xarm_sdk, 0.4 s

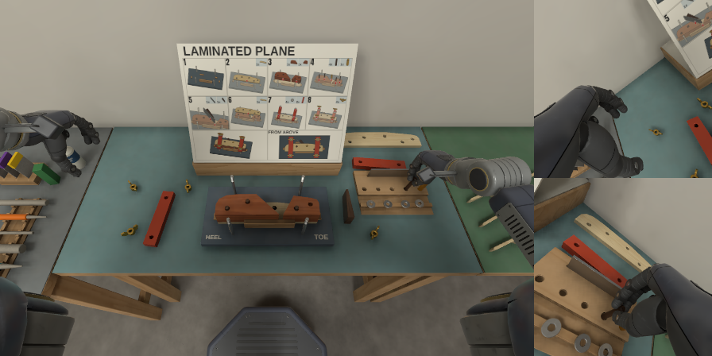R 481 -401 67, 3 0 -100, 100 0 3, 1, tips 15 40 124, 24 55 125, 7 57 125, -10 40 64, -21 39 57. L 431 377 242, 0 0 -100, -100 0 0, 67, tips 15 -6 125, 24 -88 125, 7 -88 126, -10 -41 66, -22 -39 60. Base. Head 0 57. Camera 102 0 666, 54 0 -84, 0 -100 0
right.set_servo_cartesian([480.6, -401.4, 66.6, 178.0, 0.2, 89.8])
right.set_gripper_position(8)
right.move_thumb(15.1, 40.2, 124.4)
right.move_index(23.8, 54.7, 125.4)
right.move_middle(6.6, 57.4, 125.4)
right.move_ring(-9.8, 40.2, 64.0)
right.move_little(-21.1, 39.3, 57.5)
left.set_servo_cartesian([430.5, 376.5, 242.3, -179.9, 0.1, -89.9])
left.set_gripper_position(595)
left.move_thumb(14.7, -5.8, 124.5)
left.move_index(23.8, -88.0, 125.4)
left.move_middle(6.5, -87.9, 125.5)
left.move_ring(-10.1, -40.6, 66.1)
left.move_little(-21.7, -39.3, 59.6)
base.move(0.0, 0.0, 0.0)
head.move(0.1, 57.3)

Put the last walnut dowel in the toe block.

right.set_servo_cartesian([476.4, -385.3, 93.7, 178.0, 0.2, 89.8])
right.set_gripper_position(0)
right.move_thumb(15.0, 46.5, 122.6)
right.move_index(22.9, 51.8, 124.3)
right.move_middle(6.5, 52.3, 123.4)
right.move_ring(-9.8, 40.2, 61.0)
right.move_little(-21.0, 39.4, 54.6)
left.set_servo_cartesian([430.4, 376.5, 242.4, -179.9, 0.1, -89.9])
left.move_thumb(15.1, -5.5, 124.5)
left.move_index(23.8, -88.5, 125.4)
left.move_middle(6.5, -88.5, 125.5)
left.move_ring(-10.1, -40.6, 65.6)
left.move_little(-21.2, -39.3, 59.3)
base.move(0.1, 0.0, 0.0)
